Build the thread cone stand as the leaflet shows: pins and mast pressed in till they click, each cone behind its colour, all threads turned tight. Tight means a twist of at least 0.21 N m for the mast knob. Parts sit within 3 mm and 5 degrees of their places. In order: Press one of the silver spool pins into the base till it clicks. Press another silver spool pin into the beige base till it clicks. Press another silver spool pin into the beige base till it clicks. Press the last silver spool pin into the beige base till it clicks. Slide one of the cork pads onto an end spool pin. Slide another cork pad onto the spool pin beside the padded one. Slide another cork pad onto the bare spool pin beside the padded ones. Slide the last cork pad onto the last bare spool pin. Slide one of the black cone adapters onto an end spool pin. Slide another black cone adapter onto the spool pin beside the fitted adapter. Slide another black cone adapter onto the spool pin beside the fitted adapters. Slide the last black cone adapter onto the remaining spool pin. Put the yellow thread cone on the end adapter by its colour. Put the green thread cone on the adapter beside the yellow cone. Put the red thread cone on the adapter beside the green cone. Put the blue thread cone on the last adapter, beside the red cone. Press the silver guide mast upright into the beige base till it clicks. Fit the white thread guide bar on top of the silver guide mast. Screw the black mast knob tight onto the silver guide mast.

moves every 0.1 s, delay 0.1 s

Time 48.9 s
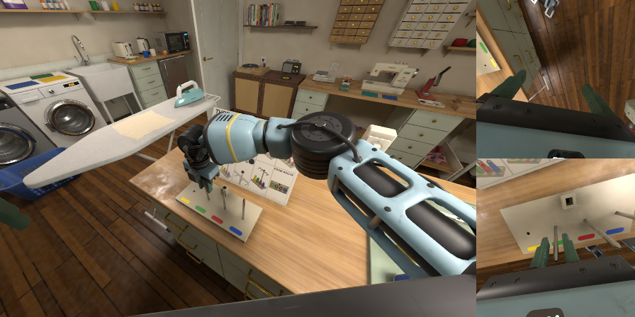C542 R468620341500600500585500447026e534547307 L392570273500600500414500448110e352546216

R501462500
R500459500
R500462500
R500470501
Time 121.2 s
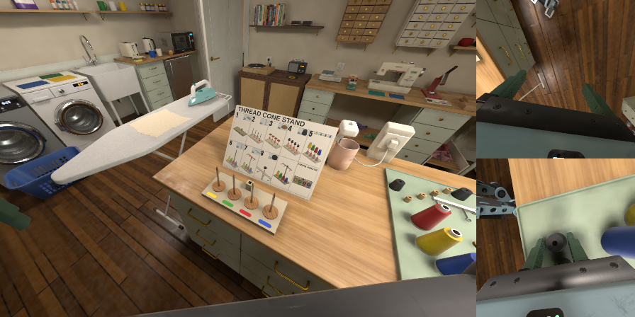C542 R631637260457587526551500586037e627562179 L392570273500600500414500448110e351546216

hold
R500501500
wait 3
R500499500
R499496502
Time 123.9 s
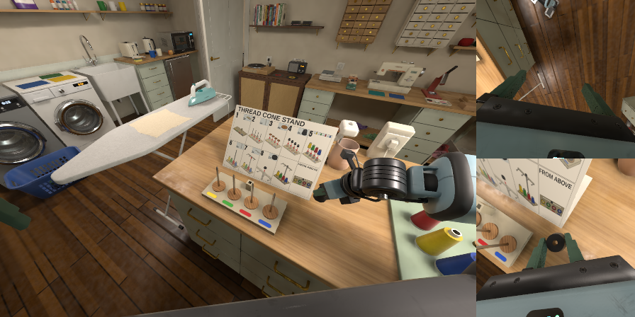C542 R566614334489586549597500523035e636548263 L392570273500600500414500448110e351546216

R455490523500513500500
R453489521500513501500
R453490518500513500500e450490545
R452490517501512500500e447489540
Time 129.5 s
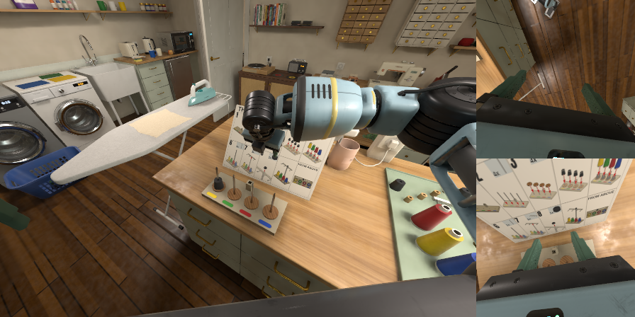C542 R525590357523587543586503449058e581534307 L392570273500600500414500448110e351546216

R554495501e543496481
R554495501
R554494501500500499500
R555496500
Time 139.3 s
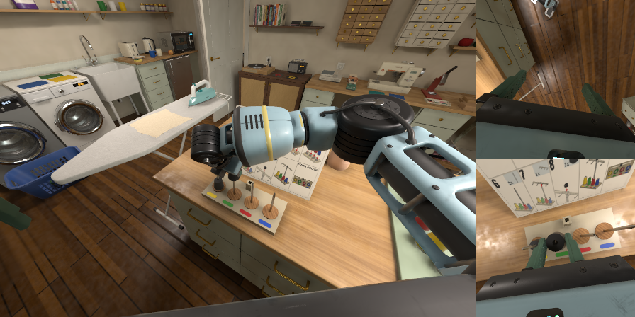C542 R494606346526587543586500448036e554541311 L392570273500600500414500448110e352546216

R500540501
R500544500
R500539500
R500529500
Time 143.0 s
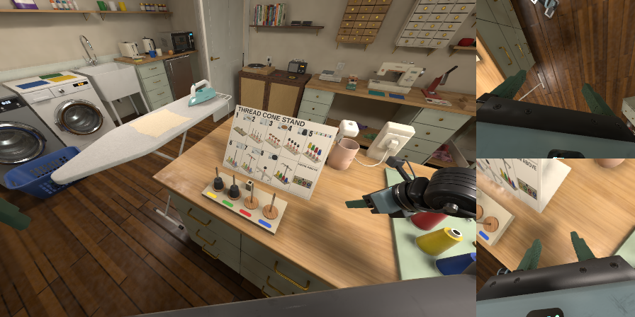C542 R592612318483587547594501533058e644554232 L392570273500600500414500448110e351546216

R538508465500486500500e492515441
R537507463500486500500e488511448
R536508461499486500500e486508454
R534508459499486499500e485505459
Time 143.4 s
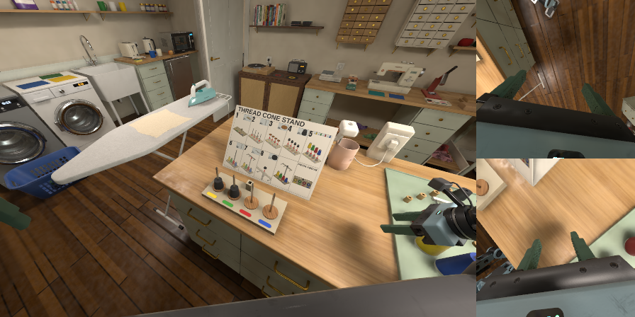C542 R609615302474586543586501551058e640561206 L392570273500600500414500448110e352545216

R533507458500487500500e484503463
R532507458500487500500e484503467
R531509457499487500500e484505472
R530507457499487500500e485504476
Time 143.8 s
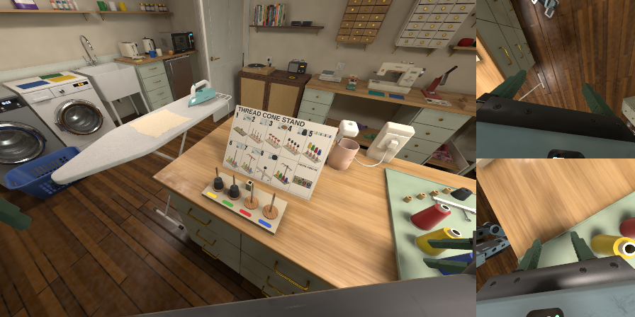C542 R624619284466586537574500567058e633563189 L392570273500600500414500448110e351546216

R529507455499487500500e486502479
R529507455500488500500e487500481
R528508457500488500500e490499486
R525510461499489500500e493500491
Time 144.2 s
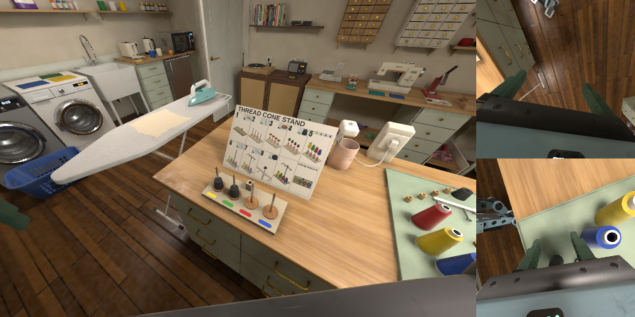C542 R637622263460586531561500580058e626564179 L392570273500600500414500448110e352546216

R518511471499492500500
R511511483500495500500
R505507492
hold
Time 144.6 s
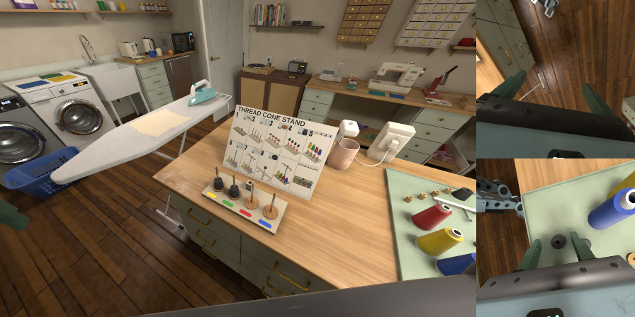C542 R644626252457586526552500586058e624564176 L392570273500600500414500448110e352546216

R500501500499500500500
hold
hold
hold
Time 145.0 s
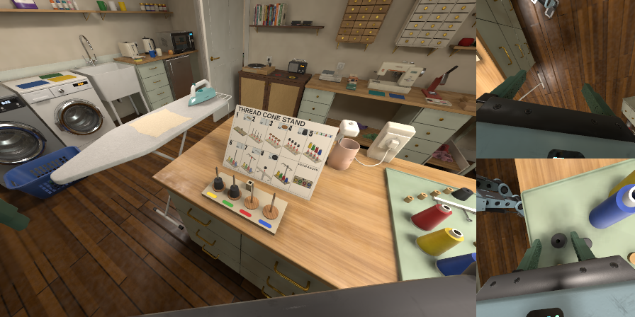C542 R644627252457587526552500586058e624564176 L392570273500600500414500448110e352546216

R500509501e502496501
R500518502e505494504
R500523501e504500505
R500523501500500500460
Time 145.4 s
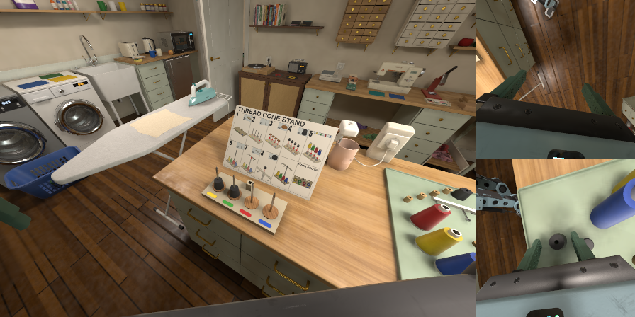C542 R644632253457587526552500586058e626564177 L392570273500600500414500448110e352546216

R500515501501500499460
R500505500501500499460
R500501500500500500463
hold
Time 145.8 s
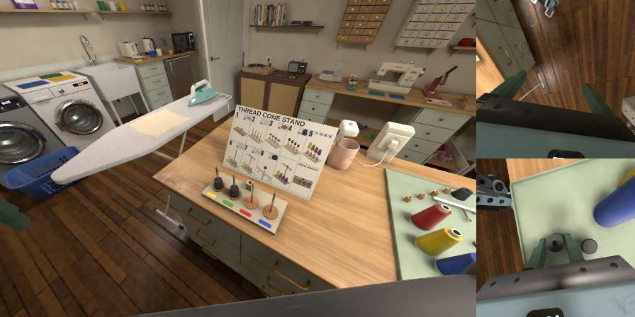C542 R644637253458587526551499586036e626565178 L392570273500600500414500448110e352546216

hold
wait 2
R500492500
R500481500
R499469500
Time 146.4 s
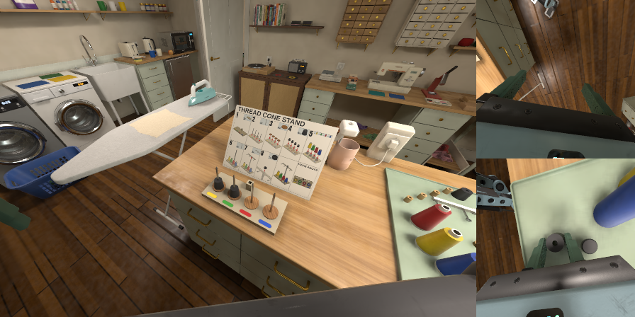C542 R644636253457587526551500586036e626564178 L392570273500600500414500448110e351546216

R499464499e497487493
R499468500e498492496
R500478500
R500489500
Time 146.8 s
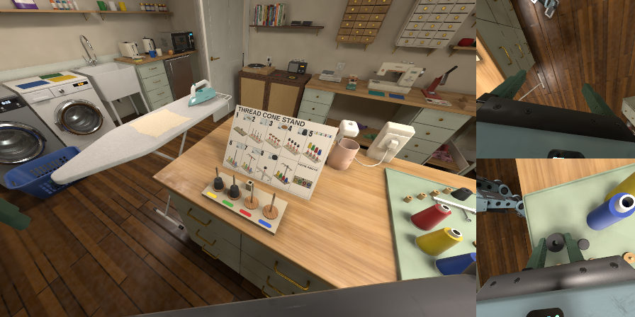C542 R644622253458587526551500586036e625559176 L392570273500600500414500448110e352546216

hold
hold
hold
B500498500
B500493500
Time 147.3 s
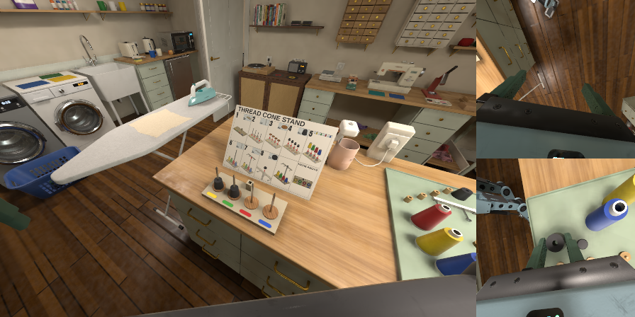C542 R644619253457587526551500586036e625558175 L392570273500600500414500448110e352546216

R501500500 B499487500
B498480500
R502501500 B498475500
B498471500
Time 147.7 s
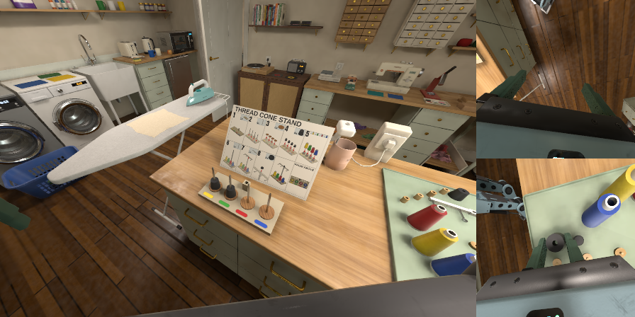C542 R644619253457587526551500586036e626558175 L392570273500600500414500448110e352546216

B497468500
B497467500
B497467500
B498469499
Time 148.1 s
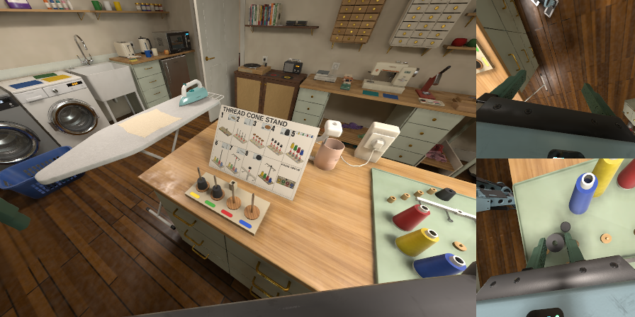C542 R644619253457587526551500586036e625558175 L392570273500600500414500448110e352546216

B498472499
B498477500
B499483500
B499489500
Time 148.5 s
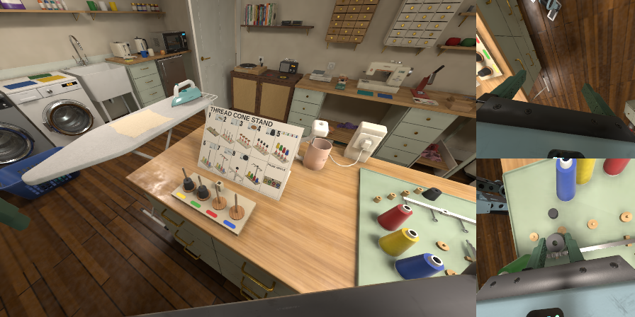C542 R644619253457587526551500586036e625558175 L392570273500600500414499448110e351546216

hold
hold
hold
hold
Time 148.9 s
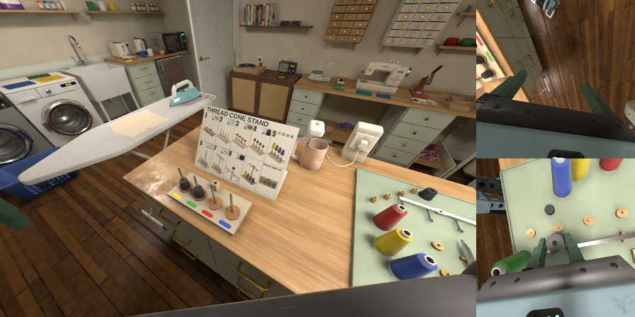C542 R644619253457587526551500586036e625558176 L392570273500600500414500448110e351546216

hold
hold
hold
hold
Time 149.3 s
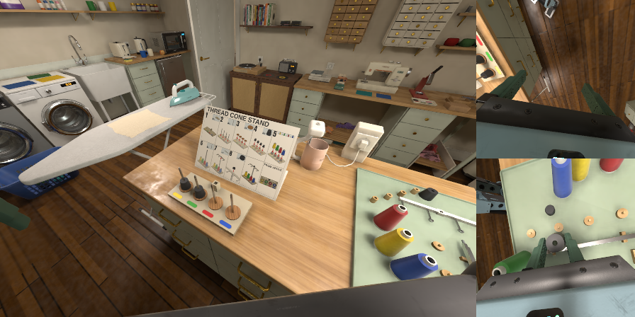C542 R644619253457587526551500586036e625558176 L392570273500600500414500448110e351546216

R499490502
R497479505500501500500
R490472516500504500500
R482471527500507500500
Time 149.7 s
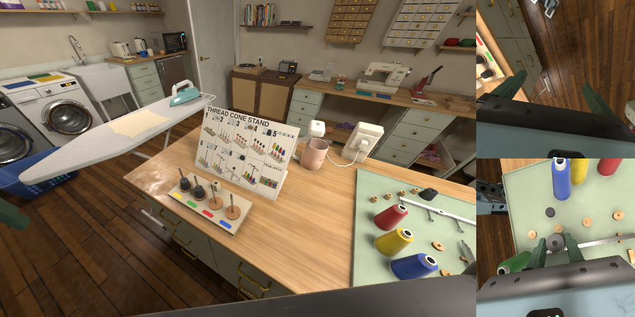C542 R643615254458587526552500585036e625556175 L392570273500600500414500448110e351546216

R476478538500509500500e508496510
R472487544500510500500e512499516
R470494547501511500500e514498520
R469497546501512500500e515496524
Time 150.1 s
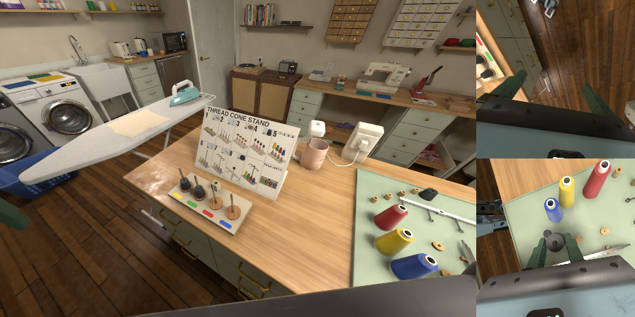C542 R633605269461587531562500578036e629554180 L392570273500600500414500448110e352546216

R469498545500512500500e516496527
R468498545501512499500e516495532
R467499544501512499500e516495535
R466498543501512500500e515496541
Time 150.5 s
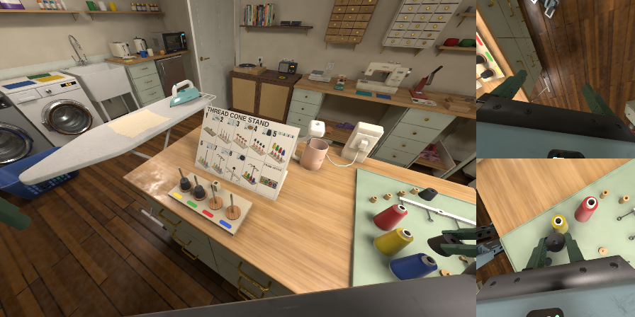C542 R620603290467587537575500566036e636551192 L392570273500600500414500448110e352546216

R465497542501512500500e514497545
R463498540501513500500e512498548
R462497539501513500500e509499553
R460498537500513500500e506501557
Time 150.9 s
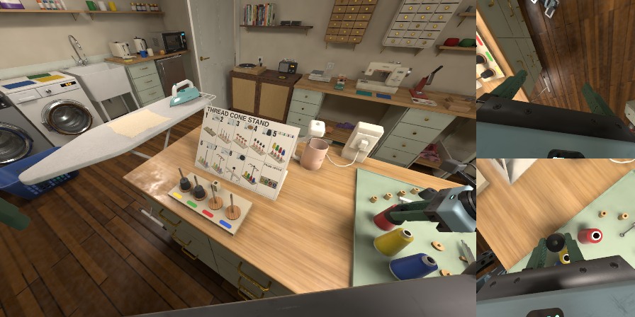C542 R604602308475587543586500551036e642550212 L392570273500600500414500448110e351546216

R458497534500514499500
R457496532501514500500
R455496529501513500500
R453498526501513500500
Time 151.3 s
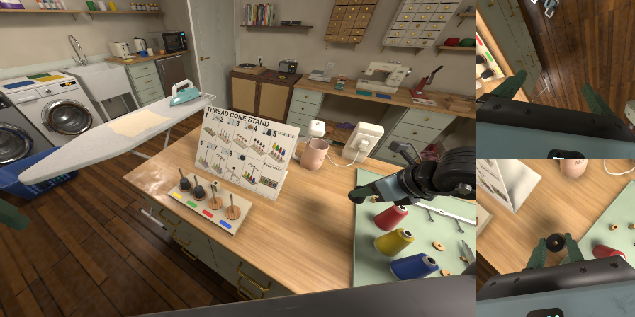C542 R585601324484587547594500533036e643550239 L392570273500600500414500448110e352546216

R452498523501514500500
R451497520501514500500e472499564
R450496517500513500500e465497562
R449496514500513500500e458498559
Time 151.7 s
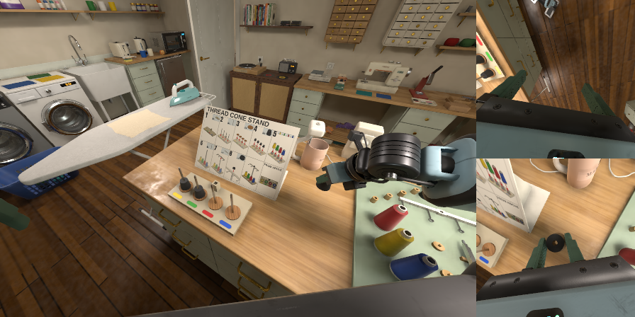C542 R564600334493587550599500514036e634551268 L392570273500600500414500448110e351546216

R447498511501513500500e453500555
R447498508501513500500e449500550
R447497505500512501500e446500543
R446496503500512501500e442499538
